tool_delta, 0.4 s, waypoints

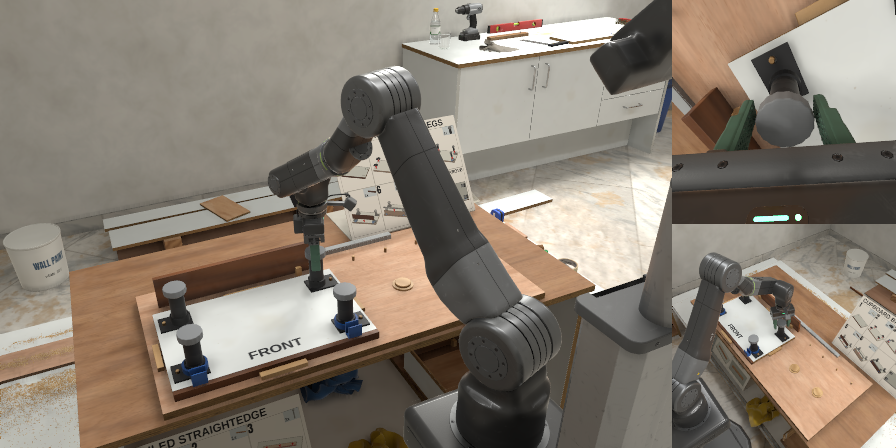R -73 739 1198, 0 100 0, 6 0 -100, 57. Base. Camera 1671, -2 48 88, 100 3 0

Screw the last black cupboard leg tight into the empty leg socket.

R500500501501499390500 B500500500
